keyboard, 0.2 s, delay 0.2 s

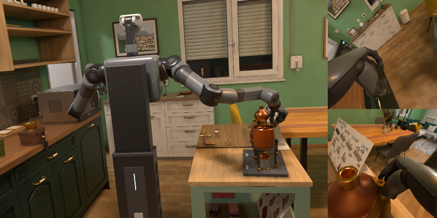R 595 458 1687, -14 90 40, 94 -1 34, 19, tips 17 29 124, 25 65 125, 6 64 124, -13 41 60. L -457 296 2176, 0 100 0, -22 0 -98, 17, tips 17 -23 108, 26 -69 109, 6 -44 75, -13 -40 67. Base. Camera 1464, -2 20 98, 100 8 0

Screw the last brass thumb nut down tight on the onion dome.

R> d1 w2 k1 q7 l1 z3 thumb 0 -2 0 index 0 3 0 middle 0 2 0
